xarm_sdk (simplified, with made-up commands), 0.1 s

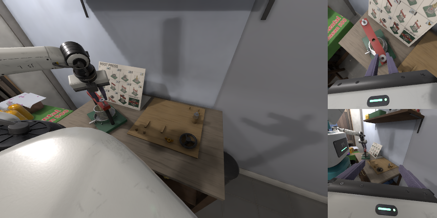R 376 -294 410, 22 96 -19, 97 -23 -6, 128. L 248 609 221, 15 41 -90, 94 -34 0, 27. Base. Head 43 41. Camera 131 57 552, 55 51 -66, 68 -73 0
right.set_servo_cartesian([375.7, -294.3, 410.0, -160.8, -78.7, 57.8])
right.set_gripper_position(850)
left.set_servo_cartesian([247.6, 609.2, 220.6, -179.8, -26.0, 70.0])
left.set_gripper_position(178)
base.move(0.0, 0.0, 0.0)
head.move(43.1, 41.3)

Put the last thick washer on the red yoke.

left.set_servo_cartesian([247.4, 609.3, 214.6, -180.5, -26.1, 70.3])
left.set_gripper_position(148)
head.move(43.0, 41.3)
